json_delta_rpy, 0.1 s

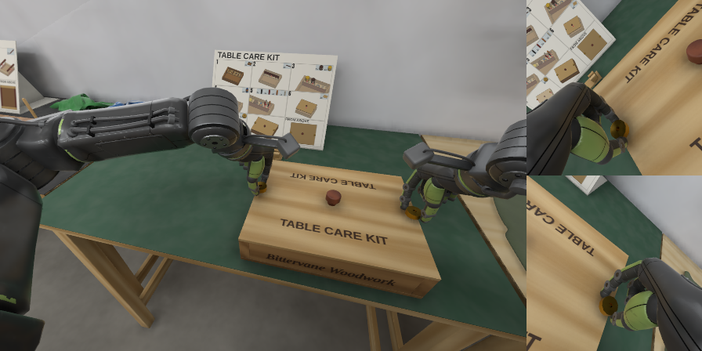R 465 -204 88, -1 0 -100, 100 0 -1, 2, tips 1 35 125, 30 59 125, 6 44 70, -10 41 62, -21 41 56. L 467 110 91, 1 0 -100, -98 21 -1, 11, tips 15 -29 124, 15 -65 125, 7 -45 63, -10 -43 56, -22 -42 51. Base. Camera 105 19 416, 76 18 -63, 22 -97 0

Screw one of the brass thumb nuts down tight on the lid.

{"right": {"grip": 0.00, "thumb": {"thumb_x": 1.8, "thumb_y": -2.9, "thumb_z": 0.9}, "index": {"index_x": 0.1, "index_y": 2.1, "index_z": 1.0}}, "left": {"grip": 0.00}}
